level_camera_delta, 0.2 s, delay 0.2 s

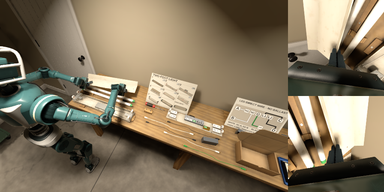R -166 942 869, 28 79 54, 18 -60 78, 2. L -562 943 960, 0 79 61, -18 60 -78, 2. Base. Camera 1050, 1 76 65, 100 -1 0

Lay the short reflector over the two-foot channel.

R472480493500489500498 L464479456500490501498 B500500500
